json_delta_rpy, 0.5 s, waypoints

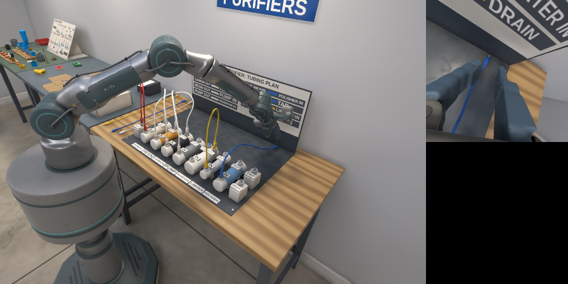R 827 -244 110, 60 7 -79, 40 -89 23, 30. Base. Camera 56 -876 727, 46 68 -57, 84 -54 4

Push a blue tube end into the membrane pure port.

{"arm": {"position": {"x": 25.9, "y": 13.3, "z": -57.5}, "rotation": {"roll": 6.4, "pitch": -0.6, "yaw": -9.1}}}
